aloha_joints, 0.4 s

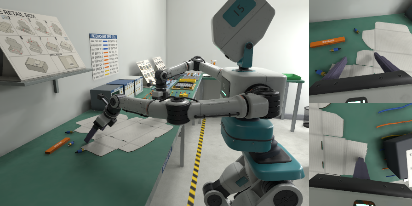R joints 114 52 -117 101 -77 79 -105, 467 -278 15, 1 0 -100, -50 -86 -1, 0. L joints 86 12 -87 47 -102 47 -156, 768 55 26, 60 -30 -74, -29 -95 15, 110. Torso joints 226. Base. Camera 351 1033 461, 11 -96 -26, -99 -12 -1
[1.492, 0.212, -1.522, 0.819, -1.777, 0.817, -2.724, 0.86, 1.984, 0.903, -2.050, 1.765, -1.350, 1.376, -1.835, 0.00, 0.226, 0.000, 0.000, 0.000]

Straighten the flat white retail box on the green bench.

[1.492, 0.246, -1.531, 0.878, -1.792, 0.819, -2.689, 0.86, 1.973, 0.894, -2.052, 1.758, -1.349, 1.373, -1.847, 0.00, 0.226, 0.000, 0.000, 0.000]
